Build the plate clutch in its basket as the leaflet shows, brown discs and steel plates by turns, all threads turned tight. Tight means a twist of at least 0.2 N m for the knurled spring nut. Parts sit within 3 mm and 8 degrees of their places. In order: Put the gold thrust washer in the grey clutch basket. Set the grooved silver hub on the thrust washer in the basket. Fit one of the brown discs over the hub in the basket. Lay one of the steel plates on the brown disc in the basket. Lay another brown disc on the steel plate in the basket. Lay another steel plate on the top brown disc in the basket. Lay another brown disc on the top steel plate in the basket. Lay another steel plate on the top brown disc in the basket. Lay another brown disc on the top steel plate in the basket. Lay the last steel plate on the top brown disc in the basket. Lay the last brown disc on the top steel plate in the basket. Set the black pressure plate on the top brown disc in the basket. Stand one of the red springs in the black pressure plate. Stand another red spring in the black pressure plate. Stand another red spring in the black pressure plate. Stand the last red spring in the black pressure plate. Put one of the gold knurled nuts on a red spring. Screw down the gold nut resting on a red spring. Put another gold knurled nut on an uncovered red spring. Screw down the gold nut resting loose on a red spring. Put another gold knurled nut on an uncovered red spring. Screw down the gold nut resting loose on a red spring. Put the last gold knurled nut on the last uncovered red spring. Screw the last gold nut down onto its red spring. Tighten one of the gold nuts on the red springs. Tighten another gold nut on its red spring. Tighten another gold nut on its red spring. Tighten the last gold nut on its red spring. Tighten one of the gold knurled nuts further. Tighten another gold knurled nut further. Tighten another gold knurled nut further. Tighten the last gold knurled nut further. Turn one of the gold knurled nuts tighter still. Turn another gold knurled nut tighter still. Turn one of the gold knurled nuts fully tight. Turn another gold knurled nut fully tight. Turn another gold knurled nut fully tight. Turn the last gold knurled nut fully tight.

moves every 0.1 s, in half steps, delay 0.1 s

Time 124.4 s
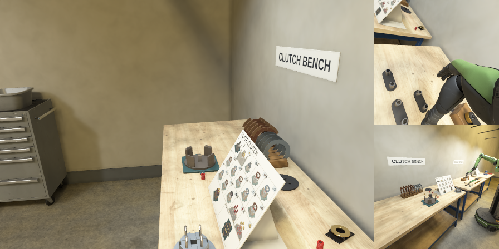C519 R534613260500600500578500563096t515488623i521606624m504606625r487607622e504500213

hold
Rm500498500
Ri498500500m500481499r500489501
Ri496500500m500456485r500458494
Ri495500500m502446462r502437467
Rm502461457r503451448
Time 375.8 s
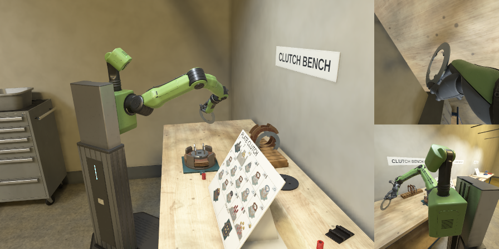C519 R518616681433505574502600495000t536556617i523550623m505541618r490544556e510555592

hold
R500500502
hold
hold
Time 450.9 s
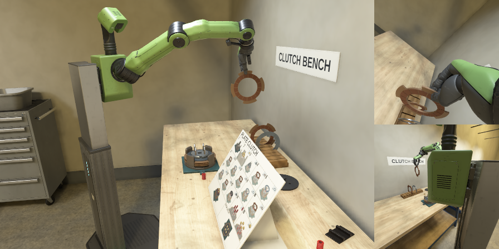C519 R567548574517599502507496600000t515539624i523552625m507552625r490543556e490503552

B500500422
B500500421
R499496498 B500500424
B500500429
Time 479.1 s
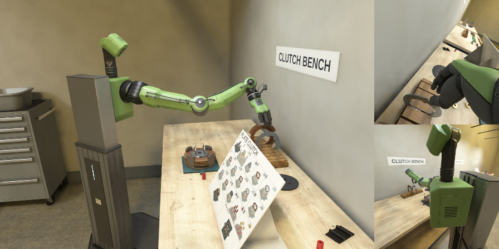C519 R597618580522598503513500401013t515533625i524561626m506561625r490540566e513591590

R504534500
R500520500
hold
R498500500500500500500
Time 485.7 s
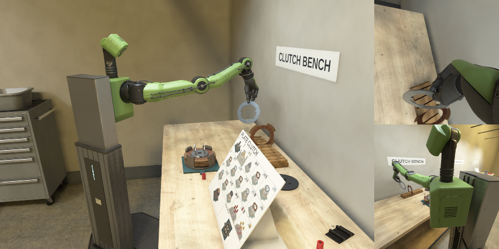C519 R585601635482587455564545562000t512541624i524551625m508554625r490543555e514569623

R492524535492460503500t511530485
R494522528492466503500
R495518522494472502500
R495512518496480502500
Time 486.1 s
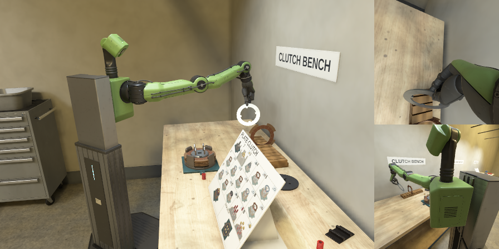C519 R584606642492585447544550574000t513541624i525551625m508554625r490543555e513569628

R497506512496486500500
R496502506
R498500502t512530485m497482489
R498500500500500500500
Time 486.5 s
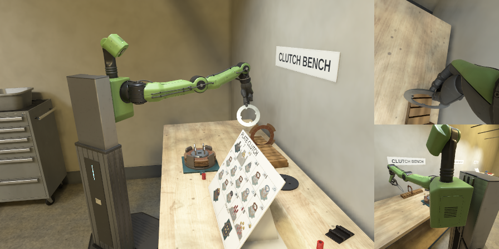C519 R584608644497583445537552577000t513541624i525551625m508554625r490543555e513570629

hold
R498498502
R498500506498494500500
R499504510496488500500
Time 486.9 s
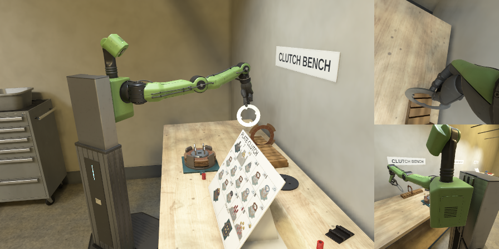C519 R584608644497583445537552577000t513541624i525552625m507554625r490543555e513569630

R497510514494482500500e497506510
R497516518494476498500e497512512
R495522522492470501500t513530484i496487494m498483490
R496520528492466501500
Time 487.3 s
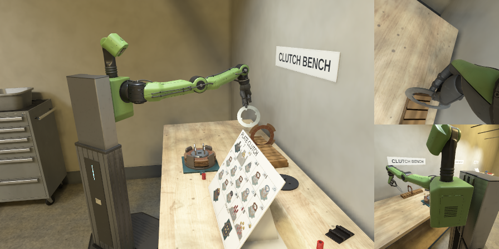C519 R584611647506581442525555580000t513541624i525552625m507554625r490543555e512570632

R494520530490460499500
R494520532488456497500
R494520532486454497500
R494520532486454497500
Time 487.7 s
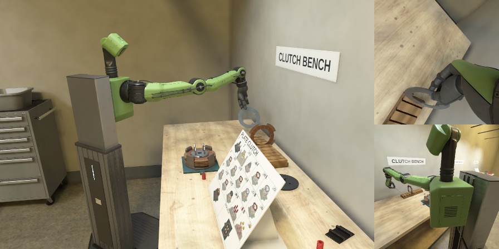C519 R584615654524577440502561579000t515541624i527552625m507554625r490543555e511574636

R494516528486456495500
R492512529486456493500
R490510527484456493500
R488512527483456491500
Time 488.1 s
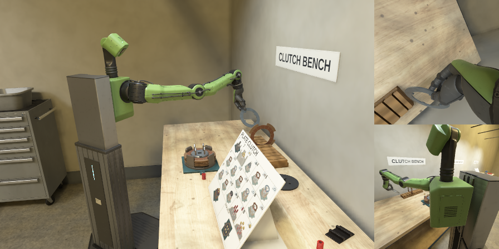C519 R584618660546569444480569569000t515541624i527552625m507554625r490543555e509582639

R486510525485458489500
R484508525485458487500i493486494
R479506523485458483500
R477506522487458481500
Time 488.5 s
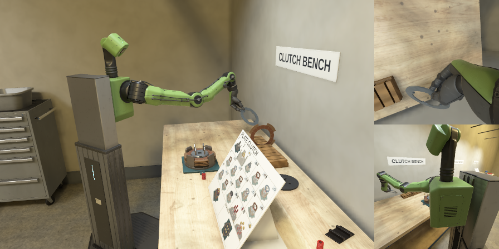C519 R582620666567559455466578553000t516541624i525553626m507553625r490543555e506595641

R475504518487460479500i496483492
R471504516489462479500t507530485m498486492
R465504514488462477500t502529485i496481491m499490494
R463504512490462475500t499529485i494481491m499494496
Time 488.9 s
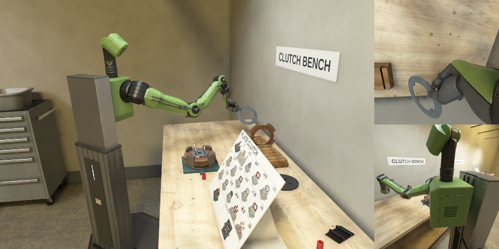C519 R577621671585545473466587535000t525541624i525555626m506547622r490543555e501610637

R457504511490462473500t497528486i496480491m500496498
R452504507492464470500t494524487i499478489m501503502
R444506504494464468500t491522489i497476489m500502502
R440506500496464468500t490520490i497478490m500496498
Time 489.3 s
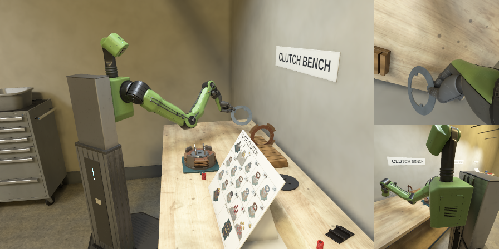C519 R568621675597525497476595522000t528547622i522556627m505544621r490543555e495624629

R432506498498464468500t489521490i497480491m500495496
R428506497500466468500t488521490i497479491
R423508493502466470500t486522489i496481492m499496497
R419510493506464470500t485521489i496478490m499497498
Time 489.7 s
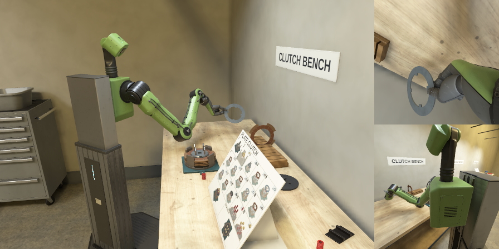C519 R553622675597503522493598517000t526547622i520556626m506543619r490543555e487637615

R416512496510462471500i500479491
R410516496512460475500t485520490i497481492
R404518498515460481500t493520490i494480492
R402520498517460485500i494479491m500500501
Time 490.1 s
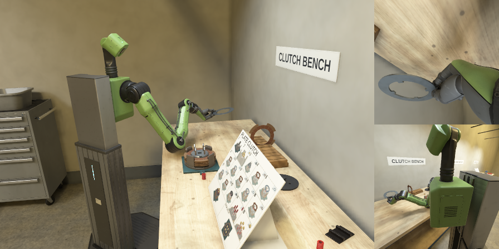C519 R535625675587483547506597524000t517547622i525557627m505540618r490543555e477644593

R410518496517458487500
R419512491515458487500
R433504488509456487500t496520490i490484494
R447500493503454486500
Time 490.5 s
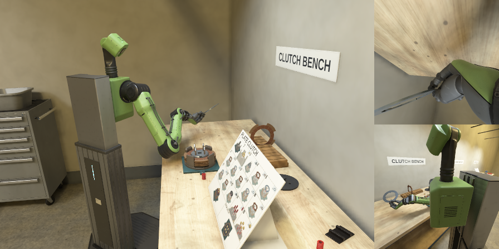C519 R516627675567470567505593537000t515548622i529552625m505539618r490543555e469641571

R466496502497454484500t504522488m500500501
R483492509495454484500i493482492e585382456
R491490517497454486500
R495486518499454488500i493480491m500499500
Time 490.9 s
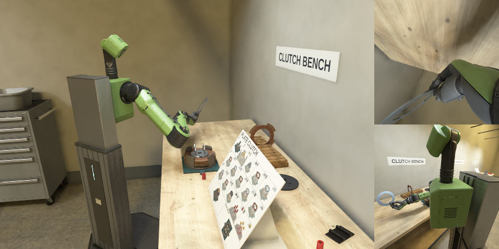C519 R508625676538465585503593537000t515551621i526555627m505540618r490543555e483620556

R499488518499454490500
R509484515499454490500t503520489
R519480511499454488500
R524472504497454488500
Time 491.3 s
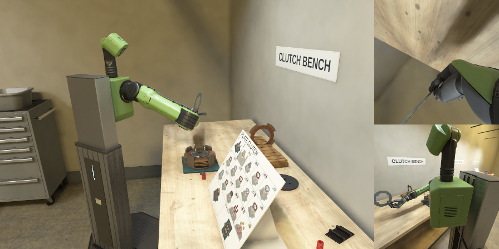C519 R508623680506464593497593537000t515552621i527553626m505540618r490543555e496598556

R526464500491454489500
R526462498485456487500
R524460496481458487500
R522458495477462487500
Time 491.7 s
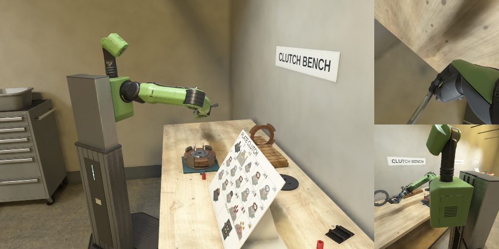C519 R512616680473472592495596527000t515553620i527552626m505541618r490543555e505576564

R518454495475464488500
R514454497473466488500
R510458497475468490500i493486493
R510462497477472489500
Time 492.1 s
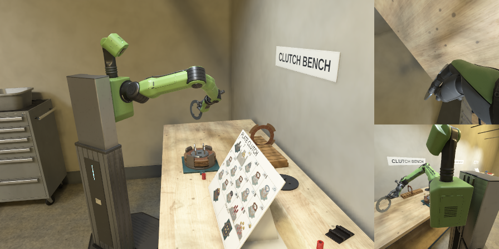C519 R515608679448493585498600508000t516555619i523545623m505541619r490543555e509552577

R508470497479478491500
R504474500484482493500i498489495
R502478500488486495500i499489495
R500484500492490497500
